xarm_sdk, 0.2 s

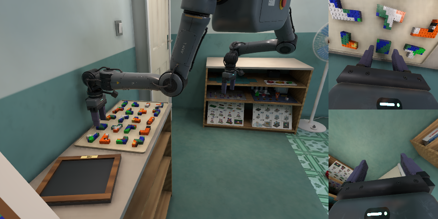R 266 -379 29, 0 0 -100, 0 100 0, 94. L 445 466 45, 0 0 -100, -58 82 0, 52. Base. Camera -403 839 481, 67 -62 -40, -69 -72 -2
right.set_servo_cartesian([266.4, -378.9, 29.3, -180.0, 0.0, 180.0])
right.set_gripper_position(850)
left.set_servo_cartesian([444.5, 466.4, 44.8, -179.9, -0.1, -144.7])
left.set_gripper_position(471)
base.move(0.0, 0.0, 0.0)

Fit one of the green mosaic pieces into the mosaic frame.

right.set_servo_cartesian([266.3, -379.0, 29.2, -180.0, 0.0, 180.0])
left.set_servo_cartesian([442.7, 463.2, 33.9, -180.2, 0.2, -144.2])
